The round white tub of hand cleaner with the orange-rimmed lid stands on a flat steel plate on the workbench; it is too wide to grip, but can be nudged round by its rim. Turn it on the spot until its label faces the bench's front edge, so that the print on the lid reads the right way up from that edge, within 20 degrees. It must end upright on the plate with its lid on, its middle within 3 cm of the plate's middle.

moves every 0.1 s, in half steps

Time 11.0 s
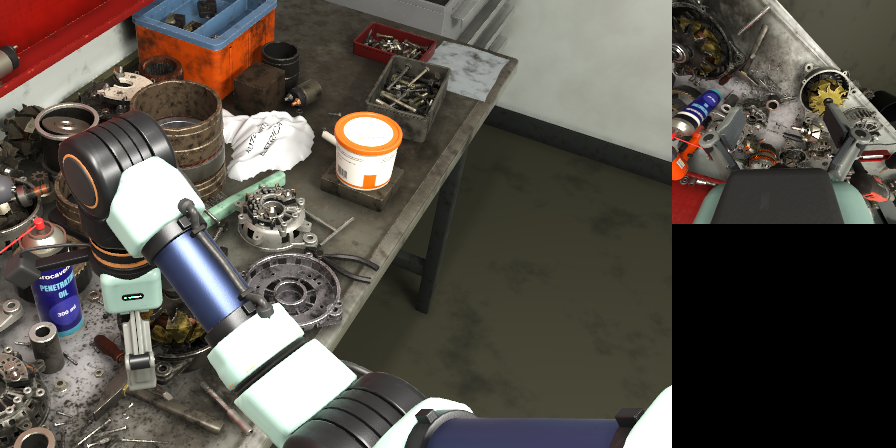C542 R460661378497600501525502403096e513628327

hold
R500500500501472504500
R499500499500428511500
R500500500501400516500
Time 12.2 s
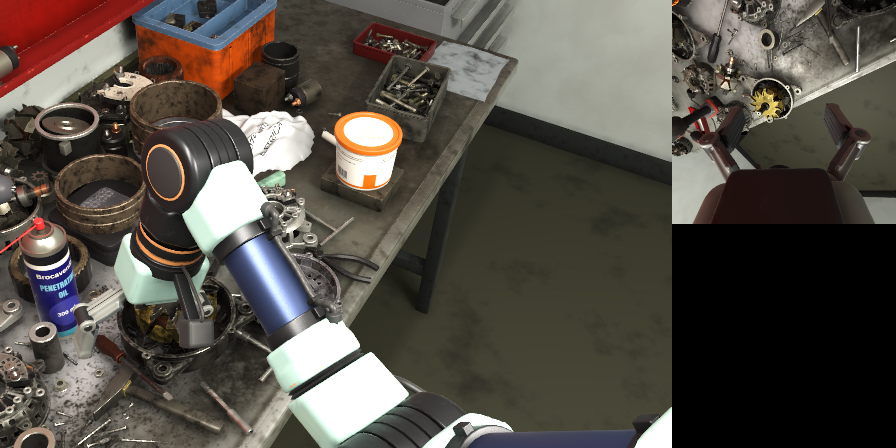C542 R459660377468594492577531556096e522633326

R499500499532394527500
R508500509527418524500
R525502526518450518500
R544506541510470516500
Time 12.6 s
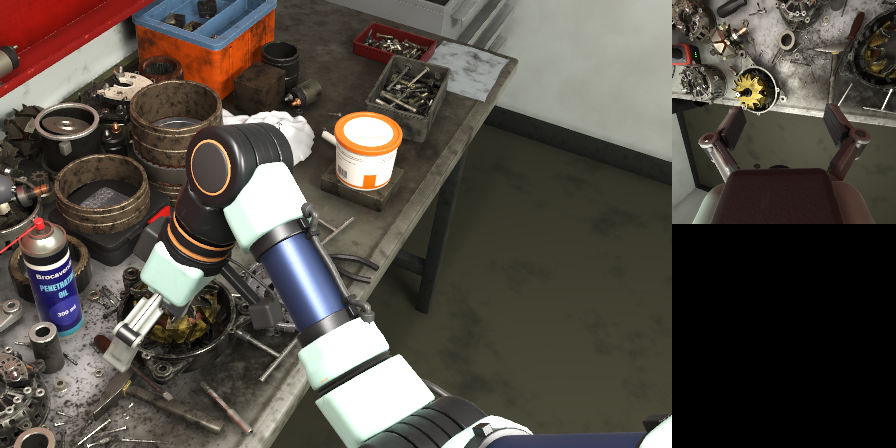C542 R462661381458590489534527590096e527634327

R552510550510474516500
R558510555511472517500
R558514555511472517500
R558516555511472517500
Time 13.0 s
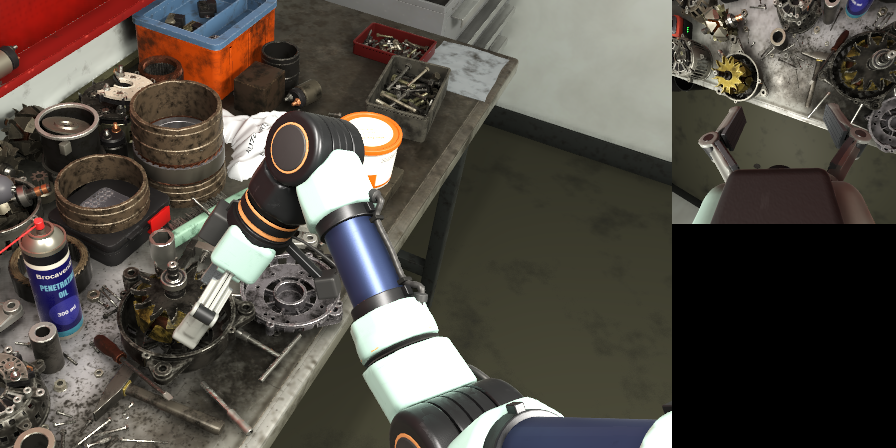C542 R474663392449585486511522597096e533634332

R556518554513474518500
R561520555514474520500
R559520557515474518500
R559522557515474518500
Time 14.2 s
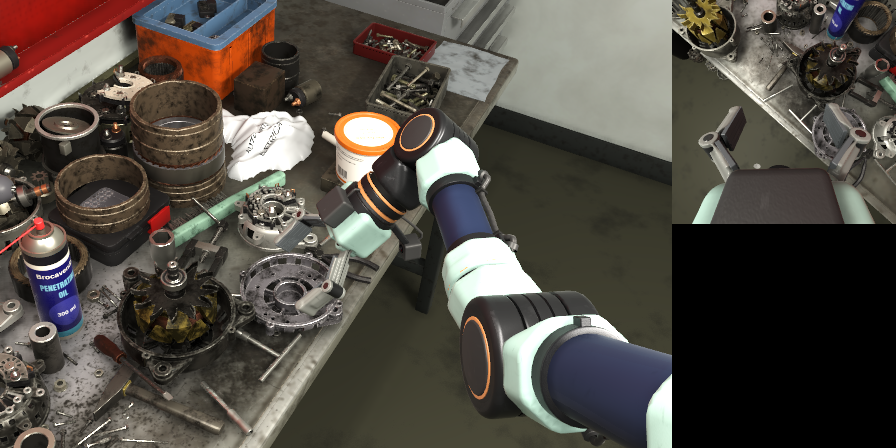C542 R498672414434573481472500596096e546623349

R500500500 B502500500
B509501501
B518502502
B527502502
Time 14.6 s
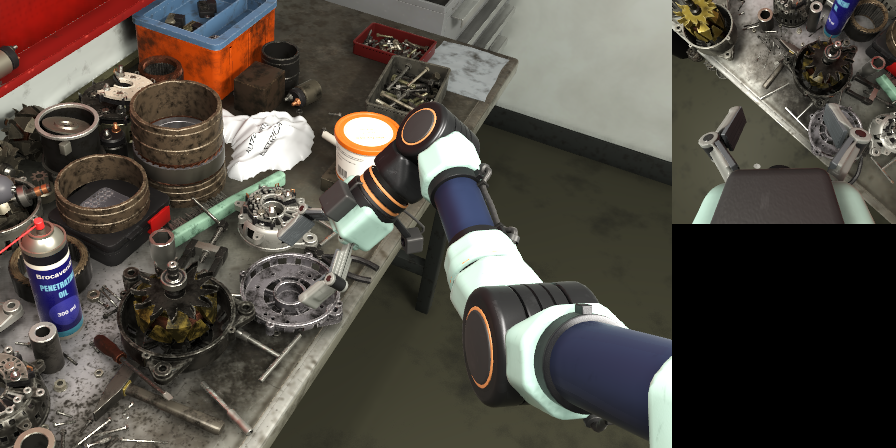C542 R499672418434573481472500596096e547623352

B535503503
B543504503
B550505504
B556505505
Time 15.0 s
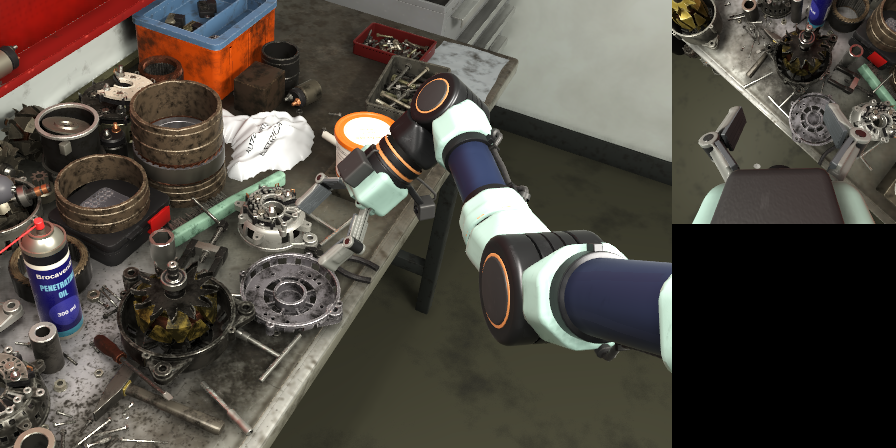C542 R505672435435573481471500596096e553623368

B561506505
B566506505
B570507506
B571507506
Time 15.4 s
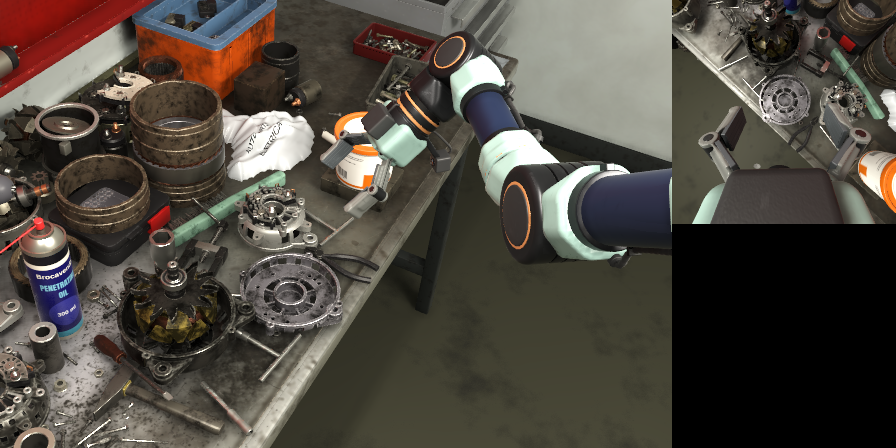C542 R513672460435573479470500595096e562623393

B573507506
B572506506
B571506506
B569507506
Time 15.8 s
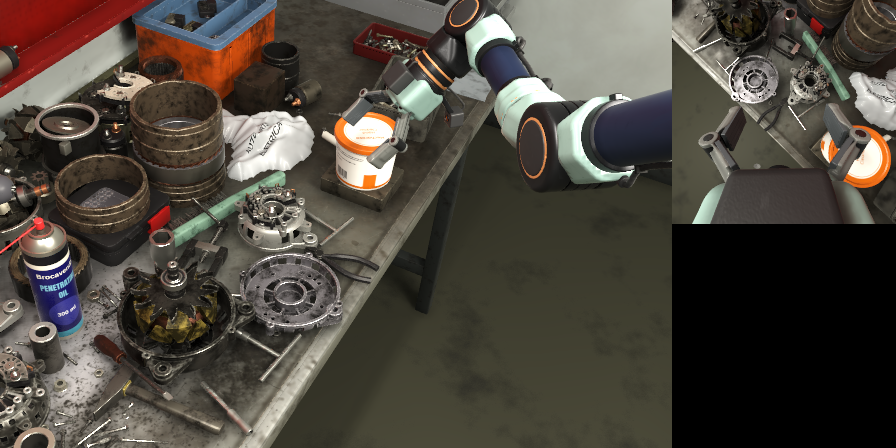C542 R521672487435573478468500595096e572623421

B567507506
B562506505
B555505504
B549504504
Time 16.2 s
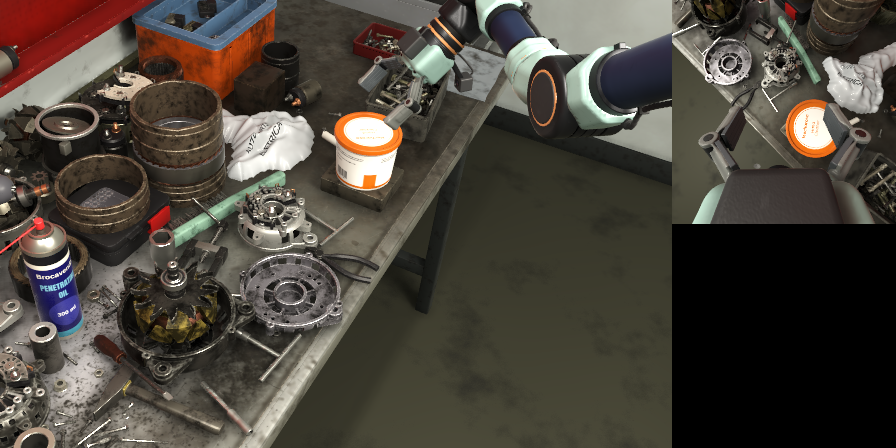C542 R527672510436573477467500594096e579623446

B543504504
B535503503
B527503502
B517502501
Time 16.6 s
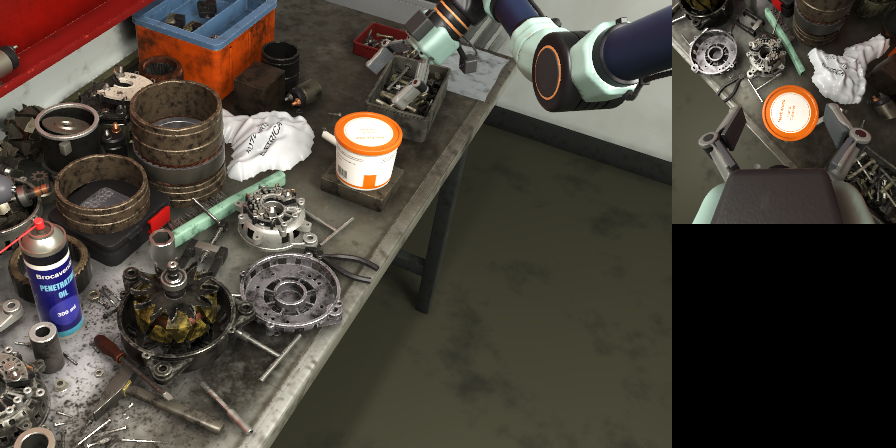C542 R531672523436573477466500594096e584623461

B509501501
hold
hold
hold
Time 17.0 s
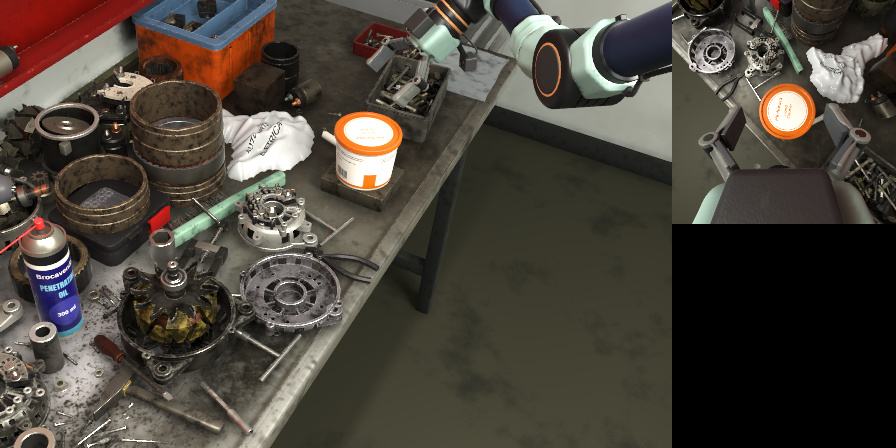C542 R531672524436573477466500594096e584623463

hold
hold
R500506500e500506500
R500522500e500522500
R500538500e500538500
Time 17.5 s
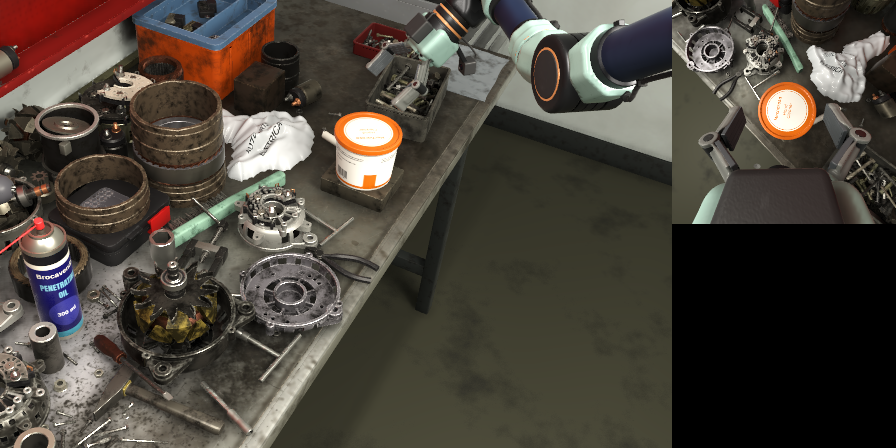C542 R531675524436573477466500594096e584625463

R500544500e500546500
R500538500e500542500
R500524500e500528500
hold
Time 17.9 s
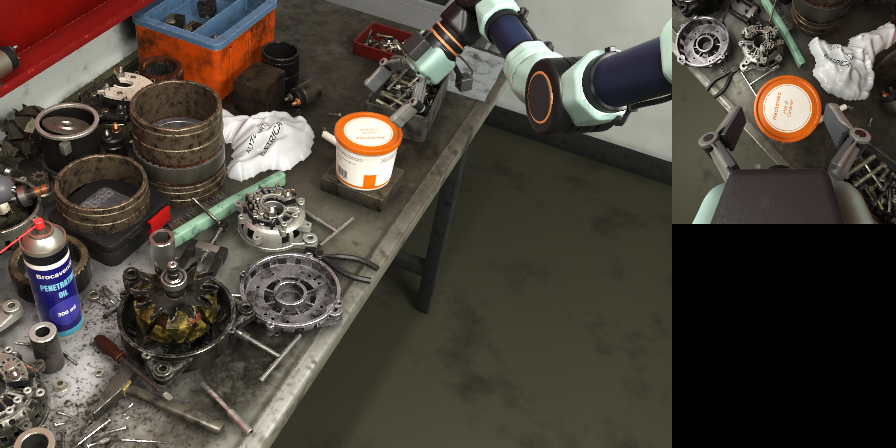C542 R531682524436573477466500594096e584633463

hold
hold
R500502500
hold
R493508499
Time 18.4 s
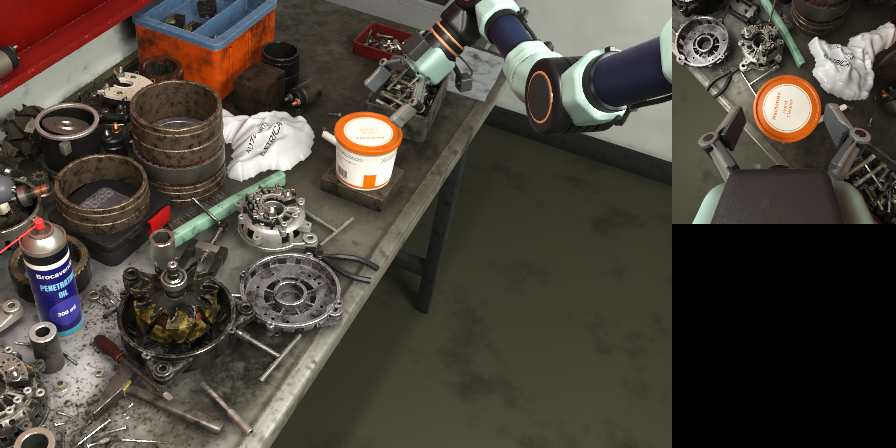C542 R531682524436573477466500594096e584633463

R479520496
R469534494
R472542494
R483542497
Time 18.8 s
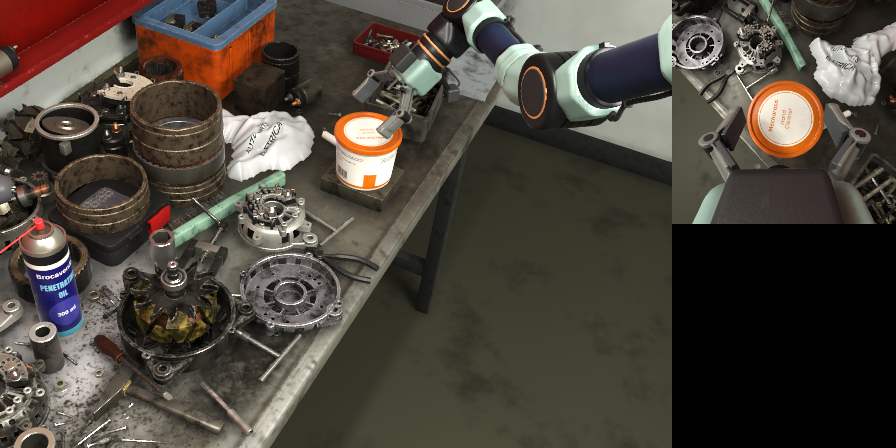C542 R526688523436573476466500594096e582632464

R493536499
R499524501
R501512501
hold
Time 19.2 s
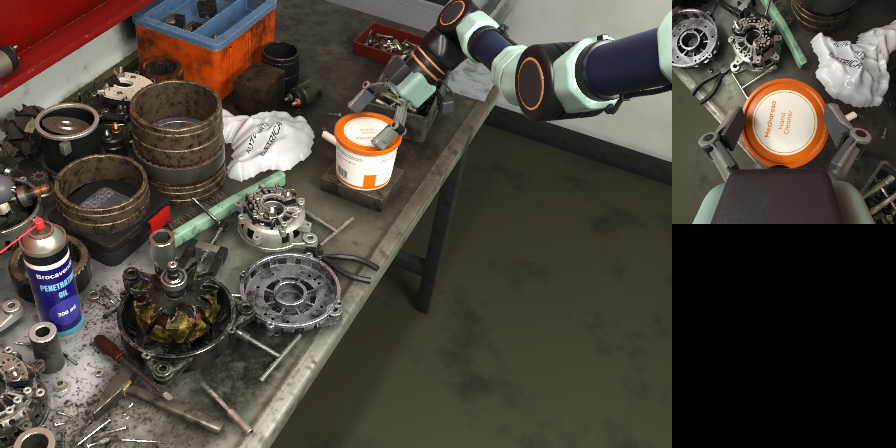C542 R525693523436573476466500594096e581630465

hold
R500508503500526503500
R501508504500550506500
R501508499499562510500
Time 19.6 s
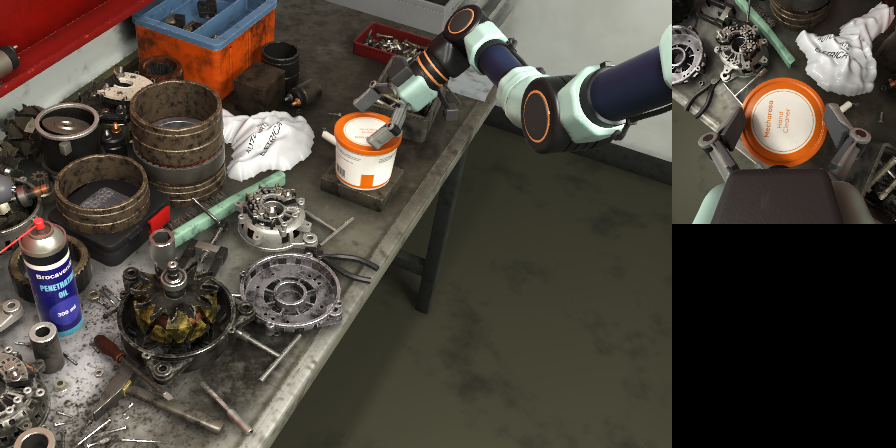C542 R525693524430571491486500599096e583637458

R500508500500562511500
R500508500500564511500
R503508500500564511500
R501508499501564510500
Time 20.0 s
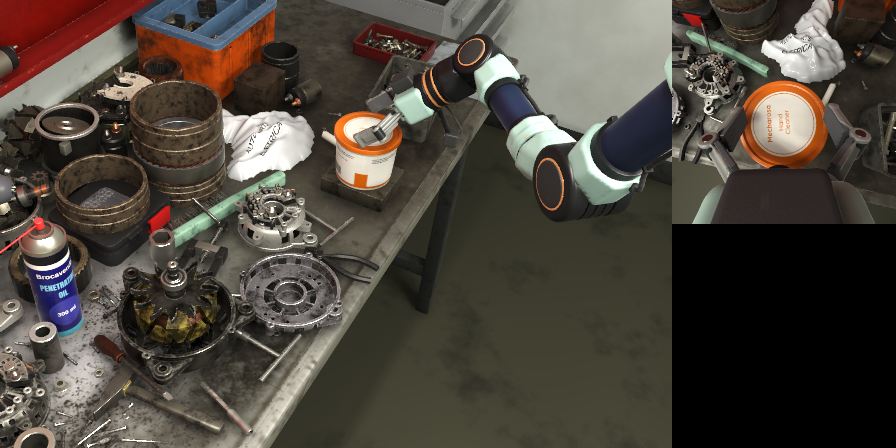C542 R525693525428566523530499595096e587650440

R506508497503566508500
R506508497501566507500
R504508499501566504500
R506510497500564503500
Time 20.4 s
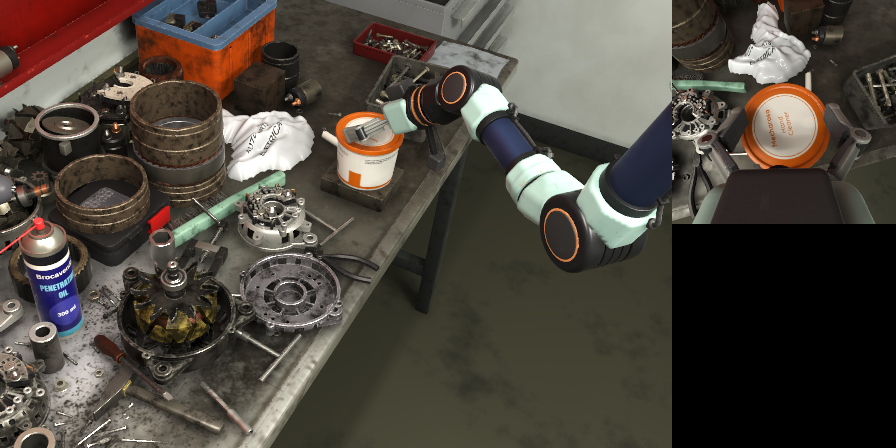C542 R525692526444563554569499573096e588656425

R506510494500564503500
R504510496500564503500
R504510496499564501500
R506510494496564501500
